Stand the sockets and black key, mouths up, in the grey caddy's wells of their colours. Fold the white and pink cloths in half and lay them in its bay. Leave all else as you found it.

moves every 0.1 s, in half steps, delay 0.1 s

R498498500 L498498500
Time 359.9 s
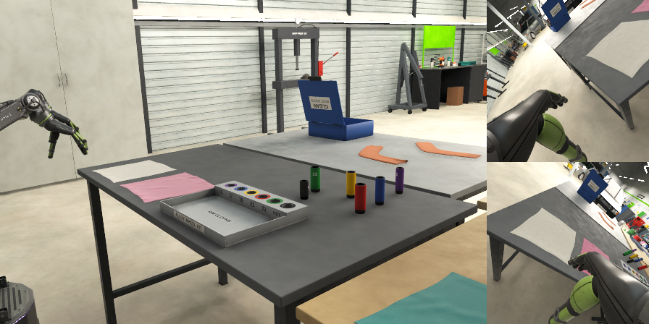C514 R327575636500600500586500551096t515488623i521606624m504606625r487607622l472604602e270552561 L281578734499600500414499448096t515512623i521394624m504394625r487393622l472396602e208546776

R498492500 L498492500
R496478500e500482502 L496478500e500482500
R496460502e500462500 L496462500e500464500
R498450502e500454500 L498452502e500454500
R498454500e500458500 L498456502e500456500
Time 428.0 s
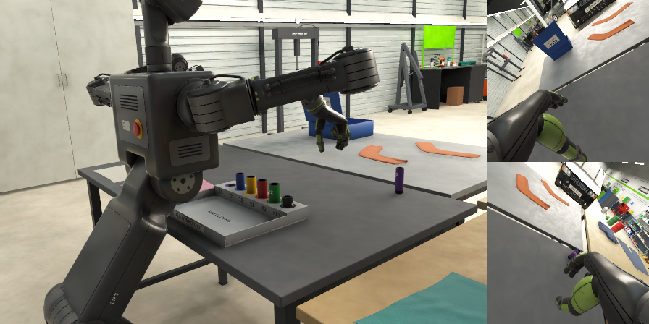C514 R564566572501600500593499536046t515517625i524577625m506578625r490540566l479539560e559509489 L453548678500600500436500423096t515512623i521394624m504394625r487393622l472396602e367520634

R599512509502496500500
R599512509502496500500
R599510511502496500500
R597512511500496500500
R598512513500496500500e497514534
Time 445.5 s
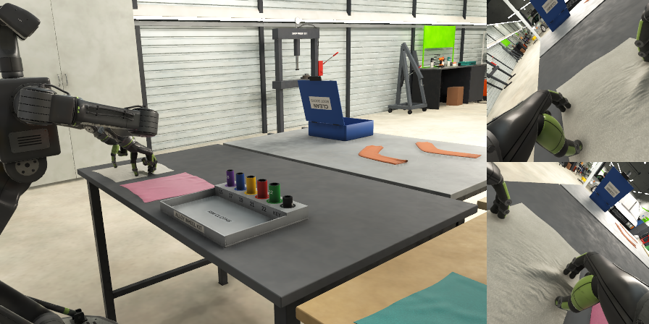C514 R388604672501600501576498565040t515519626i523575627m503575627r490540566l479539559e413545593 L353606714502600501423502436065t515493624i524413625m506413625r490460566l479461560e260541705

Ri499487498m500487498
Ri499487498m501487497 Lt502500500
R502504498500500500500i499487497m501488496 L500502498
hold
hold
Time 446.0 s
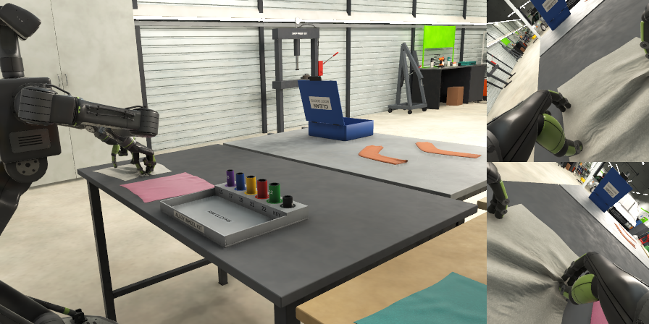C514 R389605673502600502576497564003t519539624i522558626m504555624r490540566l479539559e413545593 L354606714501600501424501436067t515494624i524413625m506413625r490460566l479461560e260541705

Rt500504499m500497499
hold
Lt502493500i497507500m498507500
Lt503478500i498513501m498512501
Lt503472501i500510502m498512502
Lt504472500i501510501m499512501
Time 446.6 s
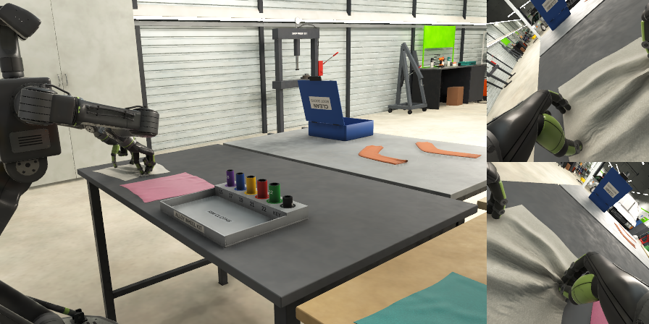C514 R389605672502600502576497564000t520539624i521555625m504551622r490540566l479539559e413545593 L353606714501600501424501436058t515493625i521420626m504419626r490460566l479461560e260540705

Lt504470498i500513500m500513499
Li499514499m500514498
Lt505471494i499514498m500514497
Lt504479494i499515496m501514496
Lm501511497
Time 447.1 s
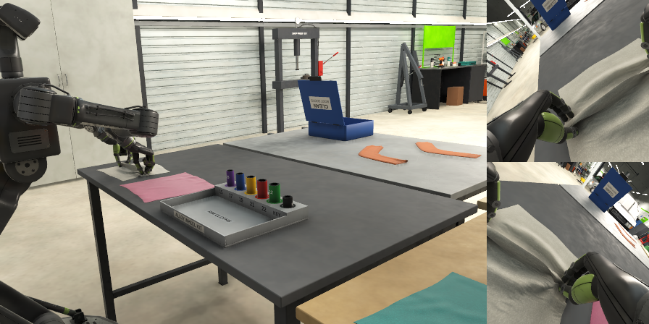C514 R389605672502600502576497564000t520539624i521555625m504551622r490540566l479539559e413545593 L353606713501600501424501435010t518465626i522440626m504439625r490460566l479461560e260540705

Lt500496498
Lt500497499
hold
Lt500496499
R500500496 L498498496
R500490496 L498488496m500504498
R500474496 L498472496
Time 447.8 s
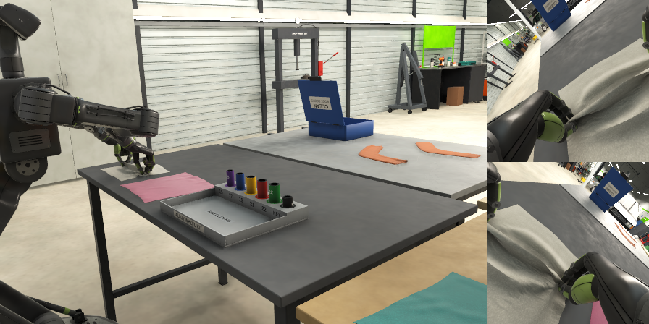C514 R389605672502600501576498564000t520539624i521554625m504550622r490540566l479539559e413545593 L354606714502600501424502435001t520462624i521444625m504447624r490460566l479461560e260541705

R500452498 L498452496
R500438496 L498440496
R500436496 L500434498
R500436498e505464506 L500436498
R500448498e503468506 L500448498
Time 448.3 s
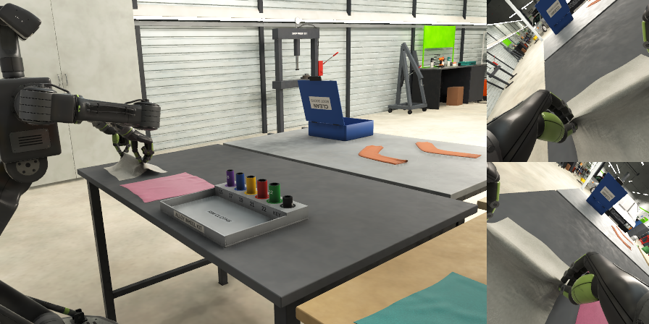C514 R389591672501600501576498565000t520539624i521554625m504550622r490540566l479539559e415539593 L353593714502600501424502435000t520462624i521446625m504449623r490460566l479461560e258537705

R498462498e501476506 L500462498
R500480498e500492502 L500478498
Re498500502
hold
hold
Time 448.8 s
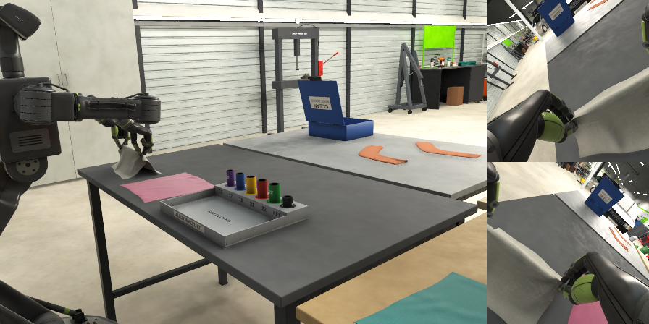C514 R389585672502600501576498564000t520539624i521554625m504550622r490540566l479539559e416534594 L353586714502600501424502435000t520462624i521446625m504449623r490460566l479461560e257534705

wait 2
R500480496 L500482496
R500462496 L500462496
R500438498 L500436496
R502420496 L500418496
R509410485e509448493 L507412485e517480509
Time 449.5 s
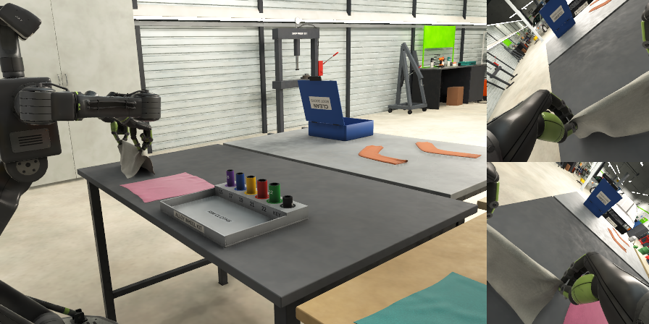C514 R389578672502600501576498564000t520539624i521554625m504550622r490540566l479539559e416531594 L354579714502600501424502435000t520462624i521446625m504449623r490460566l479461560e257533706

R517416468 L517416468
R533436445 L535436445500502500500
R548462426 L550462425
R557484415500502500500 L557482417
R557494413e539498414 L559492414502502502500
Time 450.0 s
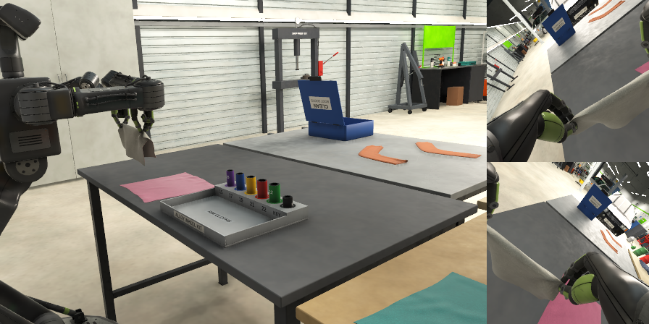C514 R395559662502600502576498564000t520539624i521554625m504550622r490540566l479539559e423522584 L361561703502600501423502436000t520462624i521446625m504449623r490460566l479461560e270531710

R555498413498502500500e536500406 L557498415
R554498411e529504401 L555498413500502500500
R554498411e523506396 L555498413e611504488
R557496413500502500500e516504390 L557498413e611500482
R557498413e508504389 L559498413500502500500e612494472
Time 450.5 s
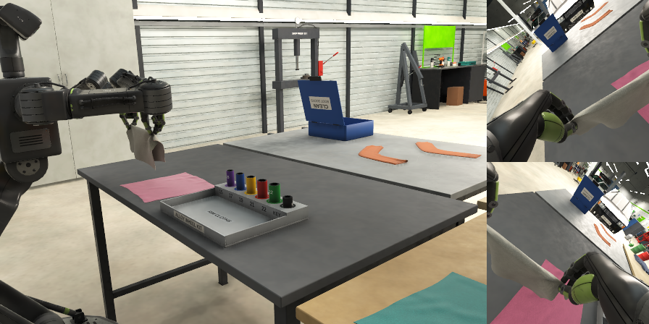C514 R411559638502600501577498563000t520539624i521554625m504550622r490540566l479539559e432522557 L376560680502600501422502437000t520462624i521446625m504449623r490460566l479461560e299534710

R556500411e500504386 L559498413e604472469
R555498413 L557498413e592452468
R555498413500502500500 L555498413500502498500e589444460
R555498415 L555498415e586456450
R553498415 L555498417e583476442
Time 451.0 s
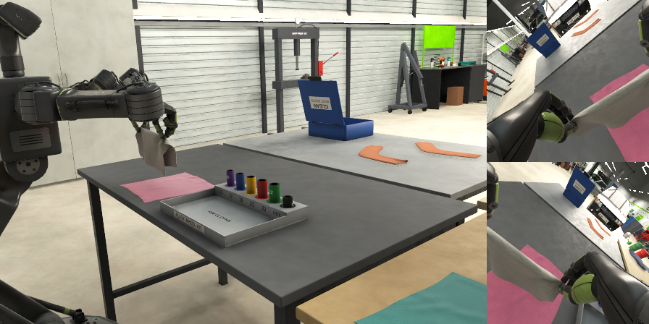C514 R427559614502600502578498562000t520539624i521554625m504550622r490540566l479539559e431523526 L393560657502600502422503438000t520462624i521446625m504449623r490460566l479461560e327525701

R555494415500502500500 L557494417498502500500e579468435
R555500415 L555502417e570468434
R551496421500502498500 L551496421500502498500e564478430
R546496428500502498500 L546496428e556490431
R535500443 L533500445
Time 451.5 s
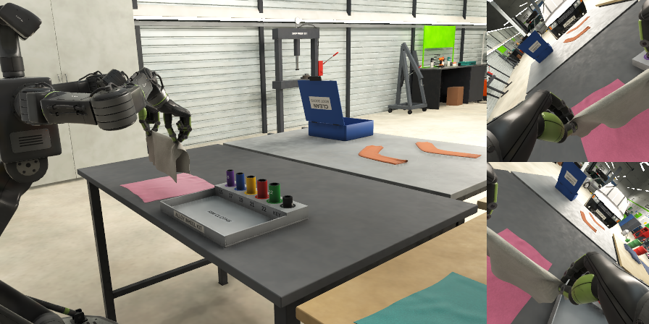C514 R442558591502600502579498561000t520539624i521554625m504550622r490540566l479539559e418523500 L409560634502600501421502439000t520462624i521446625m504449623r490460566l479461560e347517684

R523496464 L523496464
R509496485 L511496483
R502496496
hold
hold
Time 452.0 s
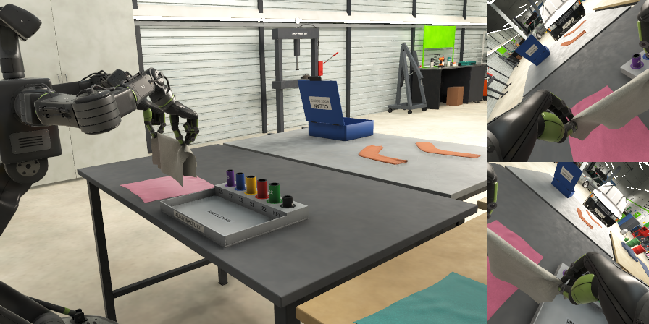C514 R448559582502600501579498561000t520539624i521554625m504550622r490540566l479539559e413523492 L415560625502600501421502439000t520462624i521446624m504449623r490460566l479461560e354517675

hold
hold
R496498502 L496498500
R494498503 L494500503
hold
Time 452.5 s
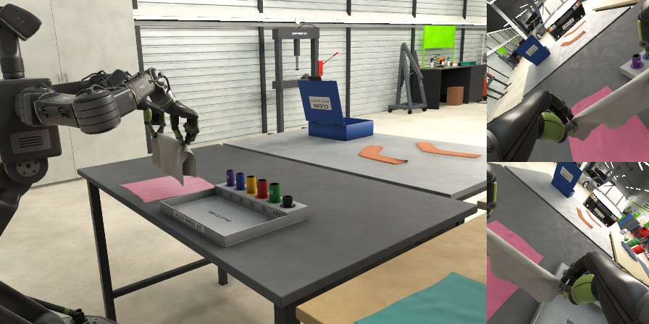C514 R448559582502600501579498561000t520539624i521554625m504550622r490540566l479539559e413523492 L415560625502600501421502439000t520462624i521446624m504449623r490460566l479461560e354517675

hold
hold
hold
B500496500
B499489500
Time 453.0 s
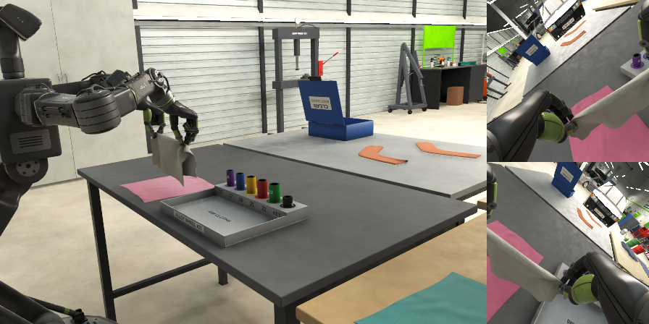C514 R448559582502600501579498561000t520539624i521554625m504550622r490540566l479539559e413523492 L414560625502600501421502439000t520462624i521446624m504449623r490460566l479461560e353517675

B497481499
B496472499
B495464499
B494458499
B494453499
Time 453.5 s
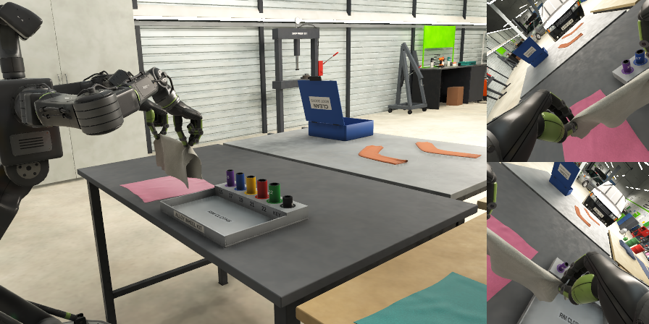C514 R453559572502600501580498561000t520539624i521554625m504550622r490540566l479539559e418523482 L420560615502600501420502439000t520462624i521446624m504449623r490460566l479461560e360517665

B493449499
B493445498
B493445498
L496496500 B493445498
B492447499
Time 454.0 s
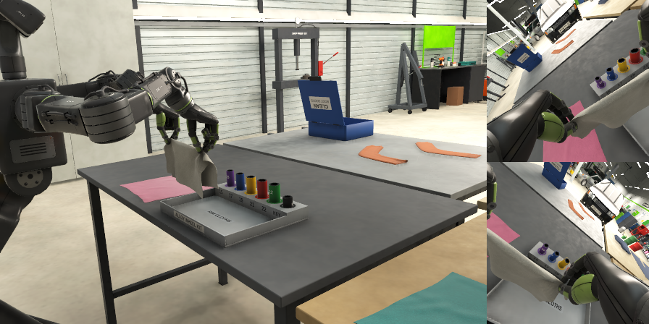C514 R468559546502600501580498560000t520539624i521554625m504550622r490540566l479539559e432523457 L435560589502600501420502440000t520462624i521446624m504449623r490460566l479461560e374517640

B493449499
B494454499
B495460499
B495466499
B496474499
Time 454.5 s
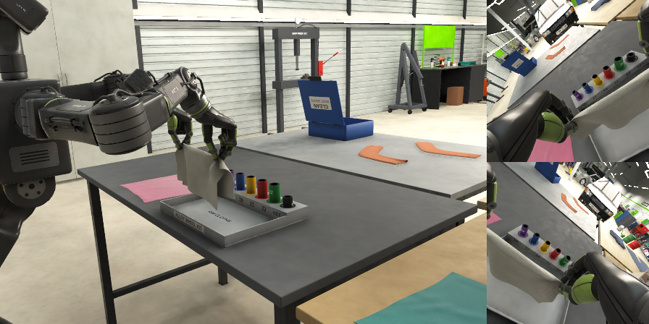C514 R481559522502600501580498560000t520539624i521554625m504550622r490540566l479539559e445523433 L448560565502600502420502440000t520462624i521446624m504449623r490460566l479461560e387517617

B498482499
B499491500
hold
hold
hold
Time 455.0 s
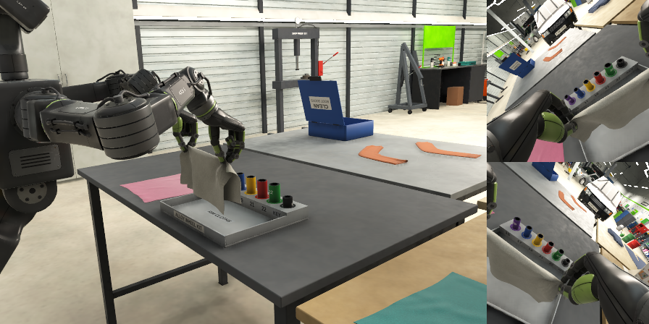C514 R485559514502600501580498560000t520539624i521554625m504550622r490540566l479539559e449523426 L452560558502600501420502440000t520462624i521446624m504449623r490460566l479461560e391517610

hold
hold
hold
hold
hold
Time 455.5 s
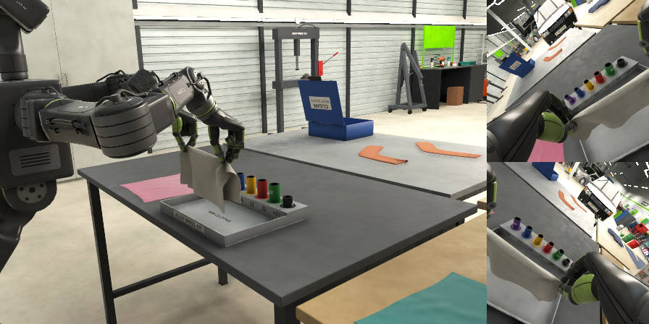C514 R485559514502600501580498560000t520539624i521554625m504550622r490540566l479539559e448523425 L452560558502600501420502440000t520462624i521446625m504449623r490460566l479461560e392517609

hold
hold
hold
hold
hold
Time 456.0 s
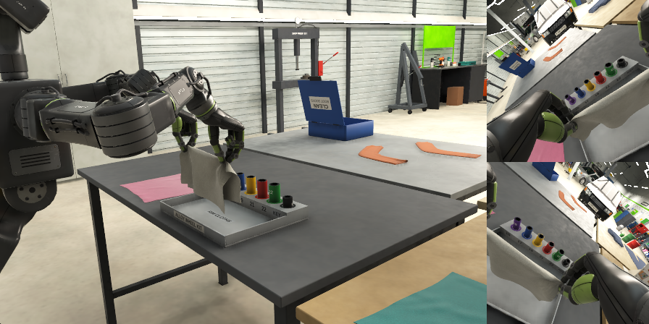C514 R485559515502600501580498560000t520539624i521554625m504550622r490540566l479539559e448523426 L452560558502600501420502440000t520462624i521446624m504449623r490460566l479461560e392517609

hold
hold
hold
hold
hold
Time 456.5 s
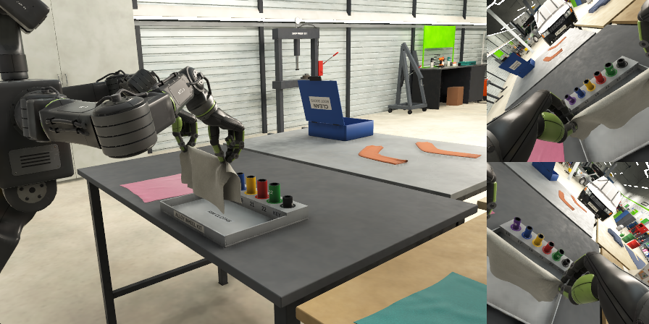C514 R485559515502600501580498560000t520539624i521554625m504550622r490540566l479539559e448523426 L452560558502600501420502440000t520462624i521446624m504449623r490460566l479461560e392517609

hold
R511500511 L511500511
R528504522 L528504522
R548508538 L548508538
R565510550 L563510549
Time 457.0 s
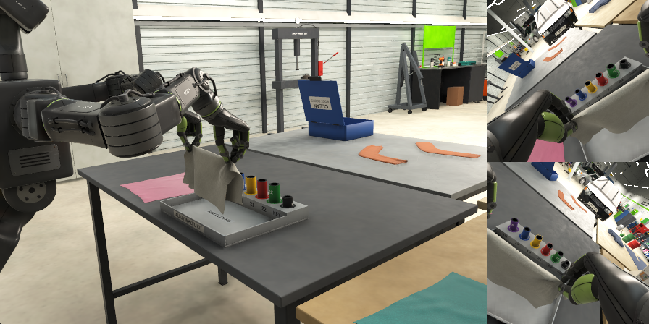C514 R489560518502600501580498560000t520539624i521554625m504550622r490540566l479539559e451524428 L456561561502600501420502440000t520462624i521446624m504449623r490460566l479461560e392517609

R569518554 L569516552
R565528550 L567526548e507510489
R547544536 L547546534
R524562518 L524562518
R496568498 L496568498
